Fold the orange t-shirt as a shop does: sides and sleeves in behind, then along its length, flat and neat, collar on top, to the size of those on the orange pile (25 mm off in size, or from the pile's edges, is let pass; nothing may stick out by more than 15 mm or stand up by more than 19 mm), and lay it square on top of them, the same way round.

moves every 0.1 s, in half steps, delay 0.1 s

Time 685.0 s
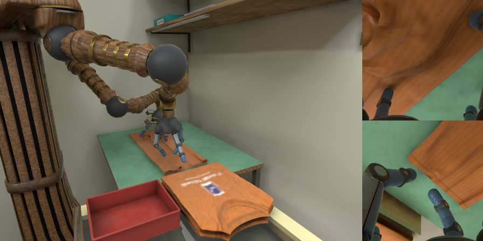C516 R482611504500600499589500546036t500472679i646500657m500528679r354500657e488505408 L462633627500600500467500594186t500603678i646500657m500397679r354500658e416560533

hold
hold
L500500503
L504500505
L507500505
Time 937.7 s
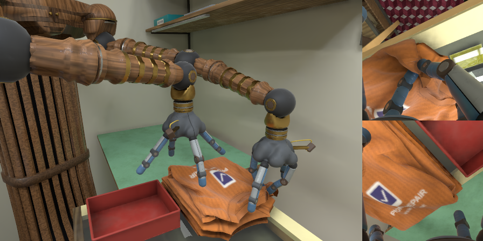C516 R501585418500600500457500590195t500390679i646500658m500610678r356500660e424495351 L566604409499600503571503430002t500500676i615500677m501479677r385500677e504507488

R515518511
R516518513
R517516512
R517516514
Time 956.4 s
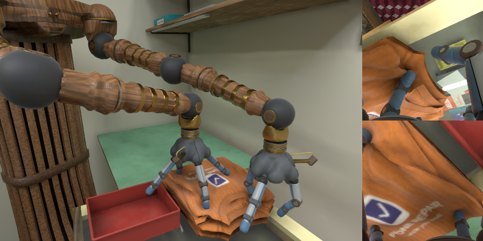C516 R505607424500600501463499593195t500390679i646500658m500610679r356500659e429507359 L561608395500600500571500430047t500533679i646500658m499466679r354500657e491511469

L497502505495498497500m502500501
L501502504495498497500
L503502503495498497500m502501500
L505504503492498496500
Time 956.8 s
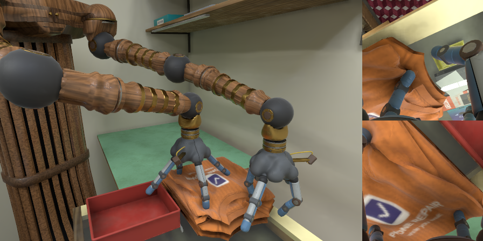C516 R505607424500600501463499593195t500390679i646500658m500610679r356500659e429507359 L562608395501600498572498431048t500533679i646500658m499465680r354500657e495511474

L507504502492498496500m502502500
L507504502492496496500
L507504502492496496500m503502500
Rm501499501 L508504504491498495500m503503500
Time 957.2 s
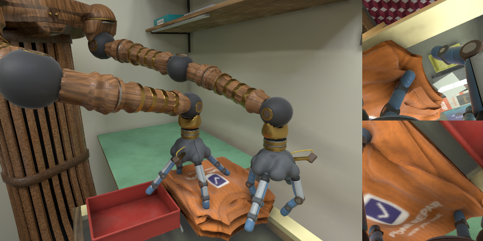C516 R505607424500600501463499593195t500390679i646500658m500610679r356500659e429507359 L564608395503600493574493433047t500533679i646500658m499466679r354500657e498511479

L507504502492498496500
L507504502493498495500
L503504500493498495500
hold
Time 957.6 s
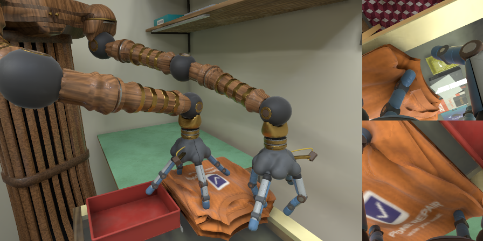C516 R505607424500600501463499593195t500390679i646500658m500610679r356500659e429507359 L565608395505599490574489434046t500533679i646500658m500468679r354500657e501511483

hold
hold
R497494500t500503501m501498500r498500498 L497494503499500498500t500501500m502499500
R497486500t500507501m500493500 L497482505t500507500m502492500
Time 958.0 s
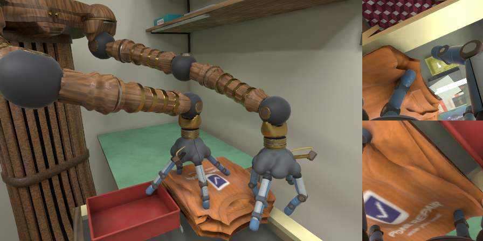C516 R505607424500600501463499593195t500391679i646500658m500609679r356500659e428507359 L565607395505599489575489434046t500533679i646500658m501468679r354500657e501510484

R497478500t500512500m500489500 L494472508500500500500t500512500m501484500
R496474501500498500500t500510499m500489499 L490464513t500516500m499482500
R493470501t500508499m500490499 L489462515503500500500t500515500m499484500
R493470501t500506500m500489500 L488466517m499490500
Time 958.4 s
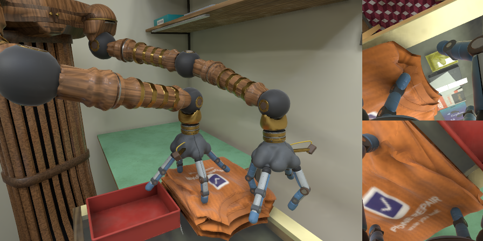C516 R504602424500600501462499593172t500404679i646500658m500595679r357500660e428505357 L565601397505599490575489434080t500550679i646500658m501450679r354500657e505507490

R492472499500498500500t500505500m500488500e500484497 L487468519503500503500m499495500
R489472499t500506500m500488500e500480497 L488470523503500503500e507494512
R487472500500496500500t500507500m500495500 L485470526504500502500e507496518
R484474500t500508500m500496500 L483472530504500502500
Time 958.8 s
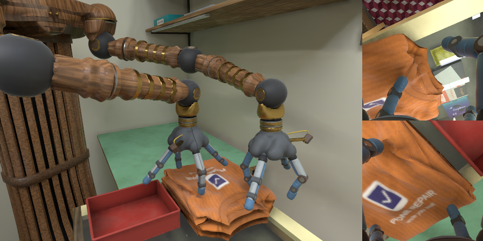C516 R502596423500600501460499592151t500412679i646500658m500582679r357500660e427500355 L562595401504600492575491434090t500555679i646500658m500446679r354500657e508503497

R480472498498498501500t500508500 L484474531
R477476498498498501500t500499500m500494500r498500498 L484476534503500503500
R477478501500496500500t500505501i497500503m500483500r501500500 L484478534505500503500
R477480501t500501500i500500499m500499500r497500497 L485482533
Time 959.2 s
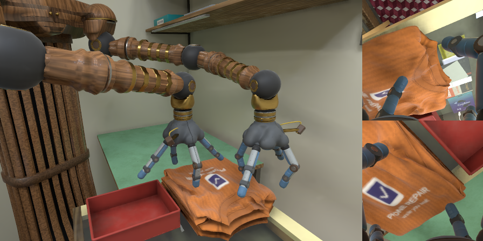C516 R498591423500600500458500591139t500417679i645500658m500575679r358500662e425497352 L559590408503600494575494434090t500555679i646500658m500445679r354500657e512501505

R477482501500498500500t500504500i500500499m500499500r496500496 L486486530503500503500
R480486501t500501499i502500498m500508500r495500496 L489490527503500503500
R488492502m500505500r495500496 L491494518
hold
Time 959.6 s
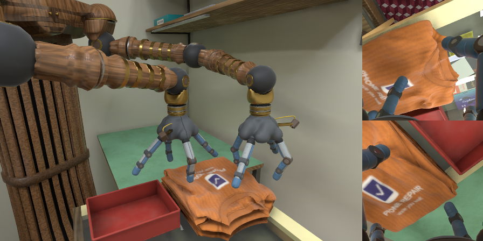C516 R495588423500600500458500591138t500420679i646500657m500578679r357500661e423496350 L557588413502600496575496434090t500555679i646500658m500445679r354500657e513500511

Rr497500497
hold
R497498500
hold
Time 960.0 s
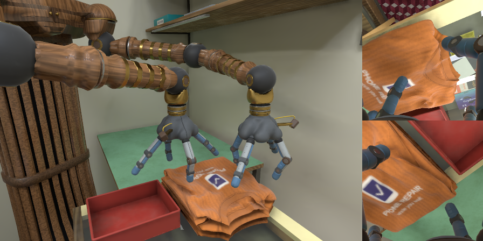C516 R495588423500600500458500591139t500420679i646500658m500579679r355500658e423496351 L557588413502600496575496434090t500555679i646500658m500445679r354500657e513500511

R495498497500498500500 L497494503500498500500t500506500m500494500
R493498488500496500500 L498490504500494500500t500512500m500488500
R491496479500494500500 L498486507503490500500t500514500m500486500
R490496472500494500500 L496484508503486500500t500509500e498490491
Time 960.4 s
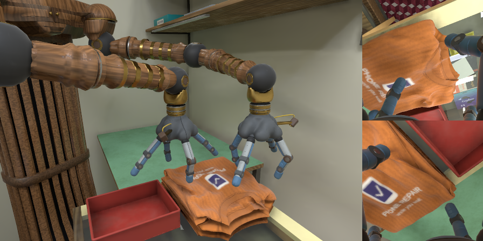C516 R494588421500600500455500589139t500420679i646500658m500579679r354500658e421496349 L557587414502600497578497437110t500566679i646500658m500436679r354500657e514499511

R491496471500494500500 L496482511501484502500e501488494
R493496469500494500500 L496482514501484502500
R496496470500492500500e488492489 L493482516503484500500
R500498469500492500500 L490480519503484500500
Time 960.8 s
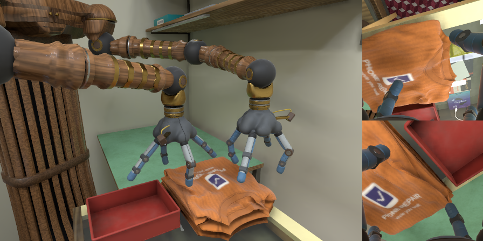C516 R493587414500600500450500587139t500420679i646500658m500579679r354500658e417494345 L556583417502600499585498447119t500569679i646500658m500431679r354500657e514496514

R502498467500494500500 L489478522501484502500
R502496467500494500500 L489478525501486502500
R505496468500494500500 L486480527501488502500
R507498468500496500500 L484482528500490500500
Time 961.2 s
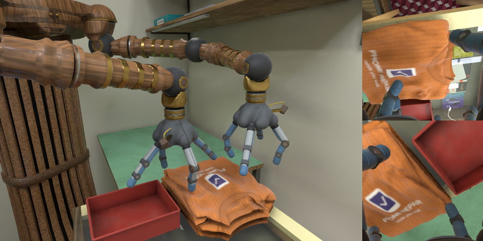C516 R494587407500600501446499584139t500420679i646500658m500579679r354500658e414494343 L554579422501600500590499457119t500569679i646500658m500431679r354500657e516493520

R507498471500496500500 L483482530500490500500
R506498472500496500500 L484482531501490502500
R507498474499496498500 L484482528500490503500e502492519
R508498475499496498500 L486484527498492501500e502490522
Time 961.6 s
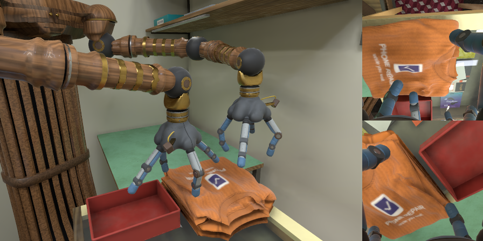C516 R496587399500600501443499582139t500420679i646500658m500579679r354500658e412494341 L551575429501600499594499465119t500569679i646500658m500431679r354500657e517491528

R504498483 L488490520500494500500
R501500494 L493496511
hold
hold
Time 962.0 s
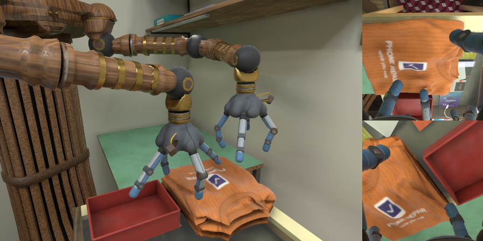C516 R497587398500600501443499582139t500420679i646500658m500579679r354500658e412493341 L550574431501600499594499466119t500569679i646500658m500431679r354500657e517490531

hold
hold
R502498499t500503500m500498500 L496498501500498500500
R505498496500502500500t500508500m500492500 L497498503
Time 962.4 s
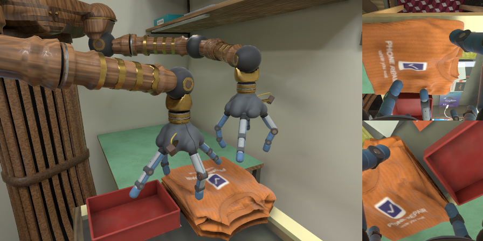C516 R497587398500600500443500582138t500421679i646500658m500579679r354500658e412493341 L550574431501600500594499467119t500569679i646500658m500431679r354500657e517490530

R507500496500504500500t500512500m500488500 L497500503500498500500
R509500495500504500500t500510500m500488500 L497500503500496500500
R509500495500504500500t500510500m500488500 L495498504500496500500
R509500495500504500500t500511500m500488500 L495498504500496500500
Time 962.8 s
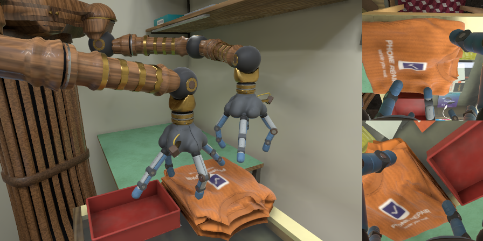C516 R500587396499600501445499584112t500434679i646500658m500566679r354500658e413494342 L550574431501600500595499469119t500569679i646500658m500431679r354500657e517490531

R509500495500504500500t500511500m500488500 L497498503500496500500
R509502495499506498500t500512500m500488500 L498500504500496500500
R509502495499506498500t500512500m500487500 L497500505500496500500
R511502494500506500500t500512500m500487500 L495498504500494500500
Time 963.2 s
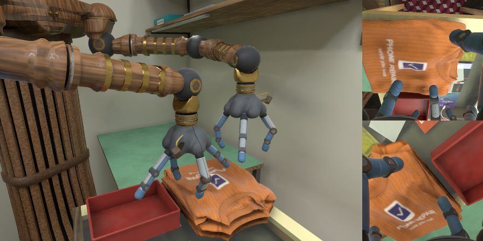C516 R502588395500600500448500586082t500449679i646500658m500551679r354500658e414495343 L550575432501600500596499472119t500569679i646500658m500431679r354500657e517491532

R511502494500506500500t500512500m500487500 L495498504500494500500
R509504492500506500500t500512500m500487500 L495498504500496500500
R509504492499506498500t500512500m500487499 L495500504500496500500
R511504494499506498500t500502499m500496498 L495498504500494500500
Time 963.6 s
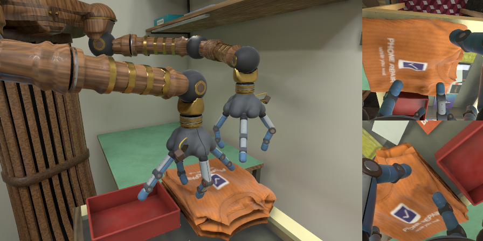C516 R505589394499600500452499588050t500465679i646500658m500535679r354500658e415496344 L549575433501600500597499476119t500569679i646500658m500431679r354500657e517491532

R511504494500506500500t500507497i496500504m500489495r504500503 L495498504500494500500
R511504494500506500500t500504500i501500500m500497500r499500500e515504511 L495498504500496500500
R508506494500506500500t500505499i498500501m500494499r501500501e509502508 L495500504500496500500
R509506492499506498500t500507497i496500503m500489496r505500504 L497500505500494500500
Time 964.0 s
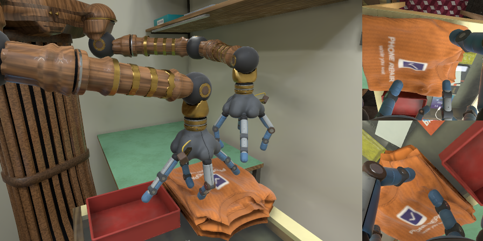C516 R507590392499600500457499590038t500471678i644500659m500528677r355500658e417496345 L549575433501600500598499480119t500569679i646500658m500431679r354500657e517491533

R508506494499506498500t500498501i502500498m500503501r499500499 L498498504500494500500
R508506494500506500500t500502500i504500496m500498499r500500501 L495500504500494500500
R509506492500506500500t500496503i507500494m500507504r496500496 L495500504500494500500
R509506495500506500500t500501500i505500496m500498500r499500499 Le499500493
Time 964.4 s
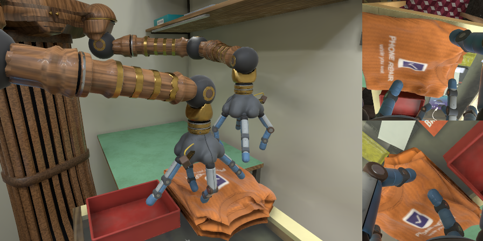C516 R510592390499600500461499592034t500472677i641500662m500526676r356500659e418497347 L549575434500600500599500485119t500569679i646500658m500431679r354500657e517491534

R507506496500506500500t500506497i501500499m500490496r505500504 L495498504500496500500
R506506495500506497500t500499501i503500497m500503502r498500499 L495498504500494500500
R506508495500506497500m500506503 L495500504500494500500
R505508493500504500500 L495498504500496500500
